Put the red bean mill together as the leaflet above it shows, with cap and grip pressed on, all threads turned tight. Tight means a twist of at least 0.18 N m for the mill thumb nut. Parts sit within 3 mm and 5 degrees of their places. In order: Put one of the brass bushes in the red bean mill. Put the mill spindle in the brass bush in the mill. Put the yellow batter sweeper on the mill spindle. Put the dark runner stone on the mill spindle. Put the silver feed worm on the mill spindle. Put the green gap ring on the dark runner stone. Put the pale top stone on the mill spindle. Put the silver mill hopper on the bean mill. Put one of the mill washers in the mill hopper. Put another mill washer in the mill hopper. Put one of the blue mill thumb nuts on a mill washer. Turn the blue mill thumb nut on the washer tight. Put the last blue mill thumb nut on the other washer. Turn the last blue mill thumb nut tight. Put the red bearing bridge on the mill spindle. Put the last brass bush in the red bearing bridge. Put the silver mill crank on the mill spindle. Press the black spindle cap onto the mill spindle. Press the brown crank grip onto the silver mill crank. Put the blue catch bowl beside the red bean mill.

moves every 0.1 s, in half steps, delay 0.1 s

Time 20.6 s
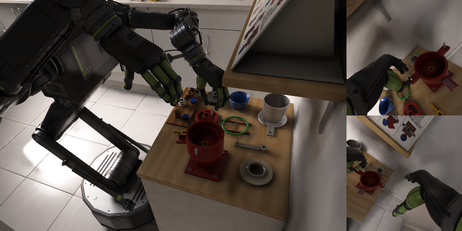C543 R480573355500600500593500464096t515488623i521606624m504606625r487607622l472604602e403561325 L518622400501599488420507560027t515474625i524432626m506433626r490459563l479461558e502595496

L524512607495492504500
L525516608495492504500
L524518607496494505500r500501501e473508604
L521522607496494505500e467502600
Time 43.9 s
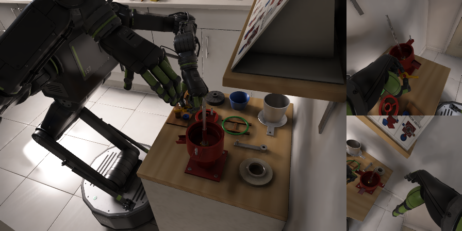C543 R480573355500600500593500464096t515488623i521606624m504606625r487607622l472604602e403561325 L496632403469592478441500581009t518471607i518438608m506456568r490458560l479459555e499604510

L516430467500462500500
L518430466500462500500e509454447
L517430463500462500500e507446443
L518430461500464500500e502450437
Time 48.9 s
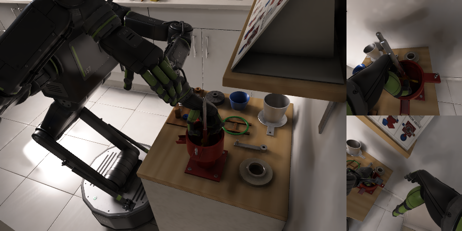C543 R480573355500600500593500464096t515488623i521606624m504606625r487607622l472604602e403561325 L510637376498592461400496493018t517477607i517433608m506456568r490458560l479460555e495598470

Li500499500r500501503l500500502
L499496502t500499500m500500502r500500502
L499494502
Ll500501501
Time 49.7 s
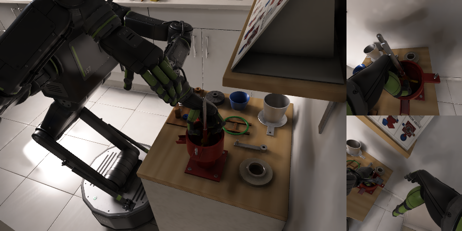C543 R480573355500600500593500464096t515488623i521606624m504606625r487607622l472604602e403561325 L510636376498592462400495493019t517477606i517429608m506457574r490459566l478461559e495597470

L500458510
L503462517501502498500
L502472524501504498500
L504482528501504498500e511488525
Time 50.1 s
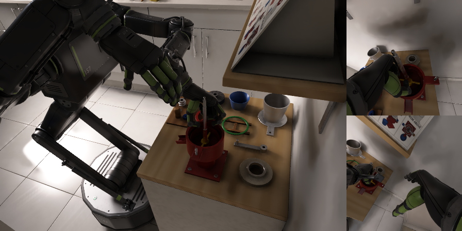C543 R480573355500600500593500464096t515488623i521606624m504606625r487607622l472604602e403561325 L510628378499592462400496495018t517476606i517429608m506457574r490459566l478461560e496594471

L503490520
hold
hold
hold
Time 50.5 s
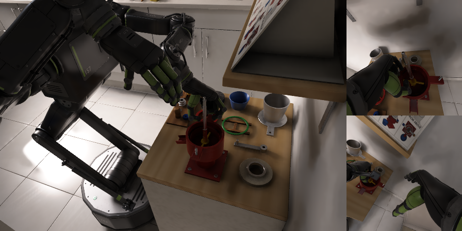C543 R480573355500600500593500464096t515488623i521606624m504606625r487607622l472604602e403561325 L511627381499593462400497496018t517476606i517429608m506457574r490459566l478461560e498592474

L498498503
hold
Lt500502504i499497506
Lt501511514i498486515
Lt500523517i498473516
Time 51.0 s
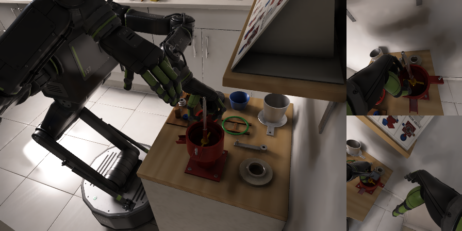C543 R480573355500600500593500464096t515488623i521606624m504606625r487607622l472604602e403561325 L510627381498593462400497496019t517477607i517428609m506457574r490459566l478461560e498592474

Lt499531511i500471508
Lt500523504i501482501
Lt499512500i501493499
Lt498505499
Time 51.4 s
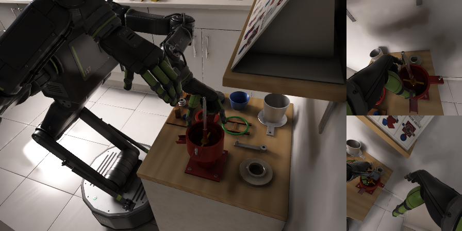C543 R480573355500600500593500464096t515488623i521606624m504606625r487607622l472604602e403561325 L510627381498593462400497496066t517507624i515396624m506457574r490459566l478461560e498592474

hold
L500498507t499495501i500505502
L506496532498502499500t500489501i500511501
L514498562498506499500t500485501i500511501
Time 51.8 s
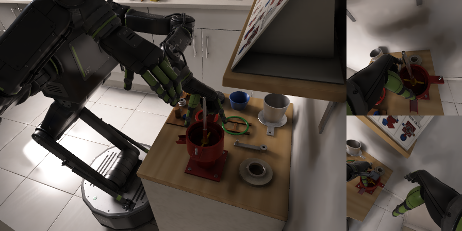C543 R480573355500600500593500464096t515488623i521606624m504606625r487607622l472604602e403561325 L510627382498593462400497496066t515509624i515398625m506457574r490459566l478461560e498592475

L520506589500508500500t499488500i499512500
L522516603500508500500t499489500i499512500e517508606
L524528607500508500500t500488500i500512500
L522536605501508498500t500487500i500512500
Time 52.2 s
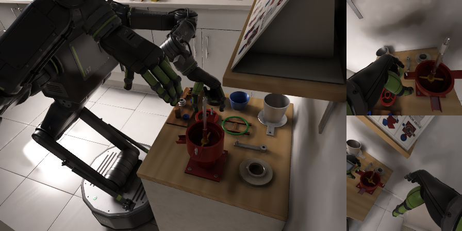C543 R480573355500600500593500464096t515488623i521606624m504606625r487607622l472604602e403561325 L515629401497592462400498501042t515493625i515415625m506457574r490459566l478461560e501595493

L521540604501510498500t500499500i500501500
L519542603501510498500t500496500i500505500m500500499r500500499l501499499e480514612
L520542601501508498500t500498500i500504500m500499500r500500501l501500500e473510609
L522542603500508500500e464508607
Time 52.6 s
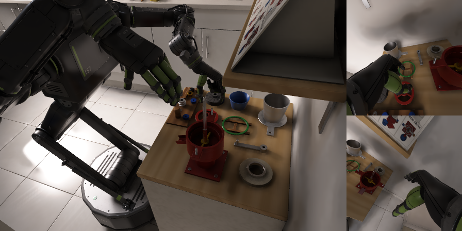C543 R480573355500600500593500464096t515488623i521606624m504606625r487607622l472604602e403561325 L520638423496593463400499508031t515485625i515422626m506457574r490459565l479461559e499599518

L522544603500508500500t500500499i500501500m500500501e457504603
L520542601501508498500t501495499i501506499m500500499r500500499l500500499e453498595
L520542601501510498500t500498500i500501500m500500501r499500500l500499500e448492591
L520540599500508500500t500496500i500504500m500500499r500500499l500500499
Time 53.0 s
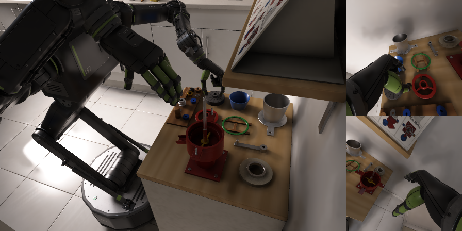C543 R480573355500600500593500464096t515488623i521606624m504606625r487607622l472604602e402561325 L525648444494593463401500514024t515481624i515427625m506456573r490459566l479461559e490599540

L517532582500506500500t500500501i500498500m500500501r500500501l500500501
L512522558
L505512531500502500500t500501500i500498500
L502504511500502500500
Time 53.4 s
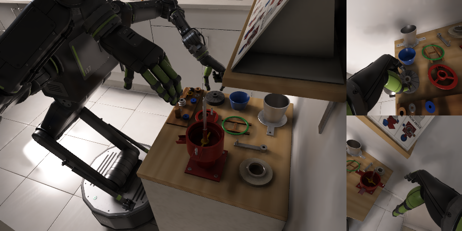C543 R480573355500600500593500464096t515488623i521606624m504606625r487607622l472604602e403561325 L528655460493593463402500518024t515480625i515426625m506456574r490459566l479461560e481598553

hold
Lr500500499
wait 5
L498498499
hold
L498498499
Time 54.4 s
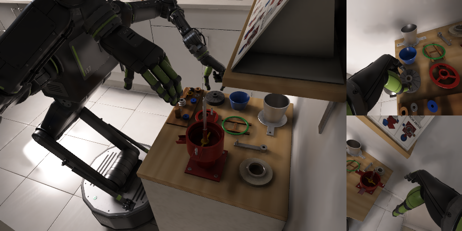C543 R480573355500600500593500464096t515488623i521606624m504606625r487607622l472604602e403561325 L528655460493593464402500519024t515480624i515426625m506456574r490459566l479461560e480597554

hold
hold
L498514499
L501530496498500499500
L501536498
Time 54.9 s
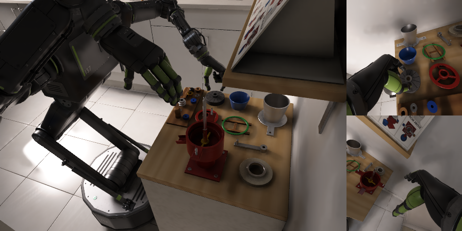C543 R480573355500600500593500464096t515488623i521606624m504606625r487607622l472604602e403561325 L528656460493593464402500519024t515480624i515426625m506456574r490459566l479461560e480598554

L500530500
L497516500
hold
Lt500496500i500505500
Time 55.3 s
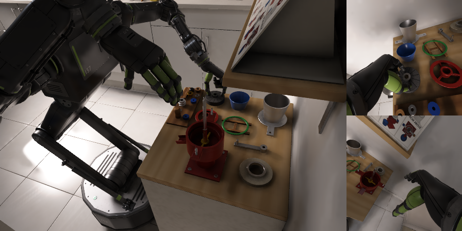C543 R480573355500600500593500464096t515488623i521606624m504606625r487607622l472604602e403561325 L529662460493593463402500519024t515480624i515426625m506456574r490459566l479461560e481601553

Lt500496500
Li500505500
Lt500496500i500505500
L500502500t500495500i500505500
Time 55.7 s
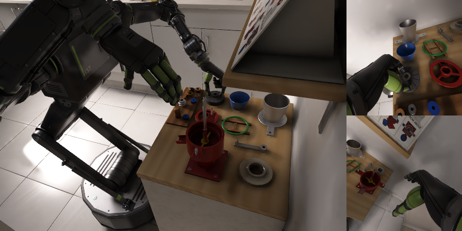C543 R480573355500600500593500464096t515488623i521606624m504606625r487607622l472604602e403561325 L528662460493593463402500519021t515479624i515430625m506456574r490459566l479461560e481601553

Li500505500
Lt499500500i500505500
L500502500501500498500i500505500
Lt500498500i500501500
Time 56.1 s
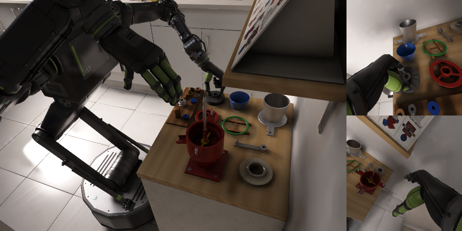C543 R480573355500600500593500464096t515488623i521606624m504606625r487607622l472604602e403561325 L529662460493593463402500519017t516478625i516436626m506456574r490459566l479461560e481601553

Lt500491499i501507498m500500499l500500499
Lt501483496i502513495m500500497r500500497l500500497
L497502500t501479494i503517493l501500497
Lt500483495m500500497r500500497
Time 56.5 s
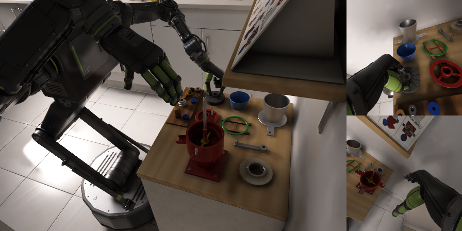C543 R480573355500600500593500464096t515488623i521606624m504606625r487607622l472604602e403561325 L529662460493593463402500519012t516474624i516439625m506456573r490459565l479461559e481601553

Lt500483495i503517494m500500497r500500497l501499497
Lm500500497
Li502517494m500500497r500500497l500500498
Lm500500497r500500497l500500498
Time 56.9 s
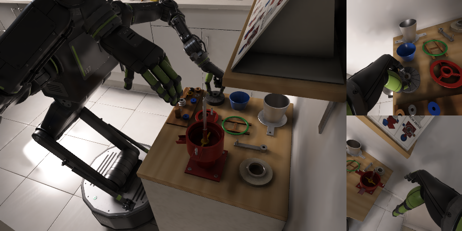C543 R480573355500600500593500464096t515488623i521606624m504606625r487607622l472604602e403561325 L529662460493593463402500519010t517473624i517439625m506456569r490460561l479460555e481601553

L497498500
L497488500t501484496m500500497r500499497l500499498
L497478500
L499468502t502486497i503515495m500500497l500499498
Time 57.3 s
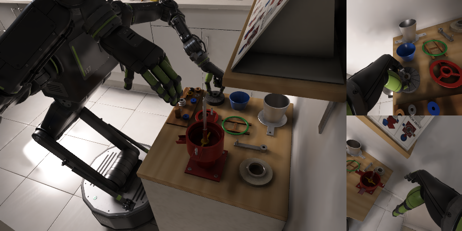C543 R480573355500600500593500464096t515488623i521606624m504606625r487607622l472604602e403561325 L529662459493593464402500519010t515473624i516439625m507456566r491459558l479460553e481601553

L498462499t503483495i503517494m500499498r499499499
L496448485m500499498l500499499
L492436467t504482495i503518494r499498499
L487424446e532482466
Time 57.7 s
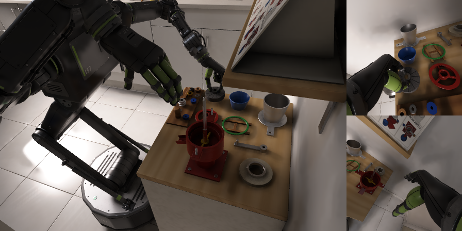C543 R480573355500600500593500464096t515488623i521606624m504606625r487607622l472604602e403561325 L528655459493593463402500519010t514473624i516440625m507455563r490458556l478459551e481599553

L482418430e541480453
L481414421e546480440
L482416420e547478433
L482416420e545474424
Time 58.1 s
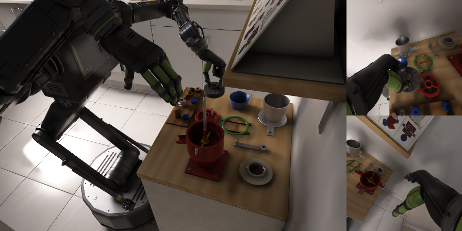C543 R480573355500600500593500464096t515488623i521606624m504606625r487607622l472604602e403561325 L525639445493593463402500519010t514473624i518440626m507455563r490457556l478458551e489595544

L481416421t505482495e541472423
L481416421e536466420
L481416421e531462416
L481416421t506482495i500518492e526458413
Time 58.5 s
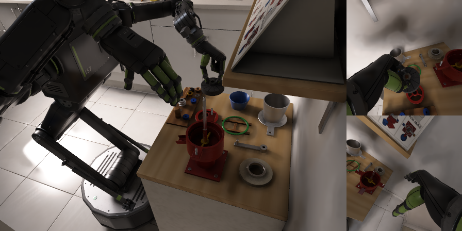C543 R480573355500600500593500464096t515488623i521606624m504606625r487607622l472604602e403561325 L522622428493593464402500519010t514473624i518440626m507455563r490457556l478458551e498589527

L481418421e518456414
L480418419497500500500e512454409
L480420419i503517494e504454409
L480420419498498499500e497448406
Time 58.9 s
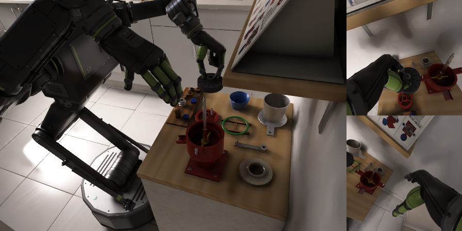C543 R480573355500600500593500464096t515488623i521606624m504606625r487607622l472604602e403561325 L518605410493593464402500519011t518473624i516440625m507455563r490457556l478458551e502579508

L480426419
L479428413
L480438411
L482456420t501482495i503518493
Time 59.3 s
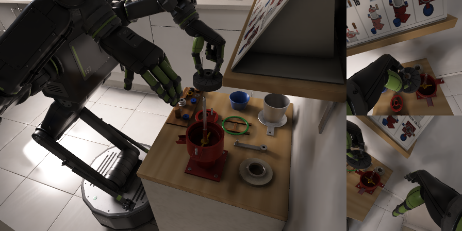C543 R480573355500600500593500464096t515488623i521606624m504606625r487607622l472604602e403561325 L513589392493593463402500518010t518473624i516439625m507455563r490457556l478458551e500569488

L484474437
L490498463
L497518488
L500518500
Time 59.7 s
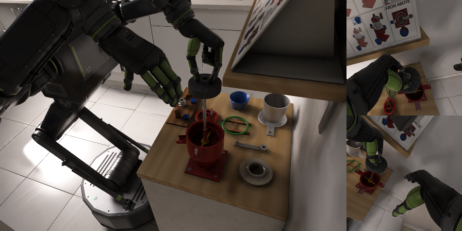C543 R480573355500600500593500464096t515488623i521606624m504606625r487607622l472604602e403561325 L510584377493593464402500519010t517473624i515440625m507455563r490457556l478458551e495565473

L500506503
L498498503
hold
hold
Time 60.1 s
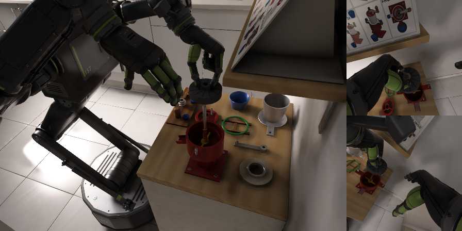C543 R480573355500600500593500464096t515488623i521606624m504606625r487607622l472604602e403561325 L510587377493593463402500518010t517473624i515440625m507455563r490457556l478458551e496567473

hold
hold
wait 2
L498496506
hold
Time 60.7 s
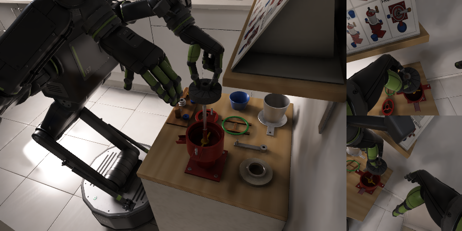C543 R480573355500600500593500464096t515488623i521606624m504606625r487607622l472604602e403561325 L510587377493593463402500519010t517473624i515440625m507455563r490457556l478458551e496567473

Lt501482495i503519493
hold
hold
L495506506500500497500e502500507
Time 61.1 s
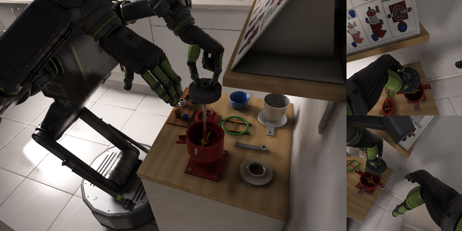C543 R480573355500600500593500464096t515488623i521606624m504606625r487607622l472604602e403561325 L510587377493593463402500518010t516473624i515440625m507455562r490457556l478458551e496567473

L493518510499500494500e505504511
L493526510
L496530505
L498538503
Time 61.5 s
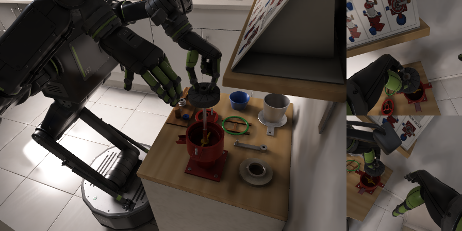C543 R480573355500600500593500464096t515488623i521606624m504606625r487607622l472604602e403561325 L509592378496593463402503518010t516473624i515440625m507455562r490457556l478458551e497568475

L499552502
L498564503
L499568504
L499568504e505534504
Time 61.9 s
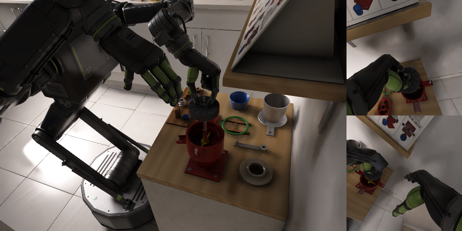C543 R480573355500600500593500464096t515488623i521606624m504606625r487607622l472604602e403561325 L509605378496593463402503518010t516473624i515440625m507455562r490457556l478458551e498575476

L498566503e504530505
L498550503
L498536503
L499522502
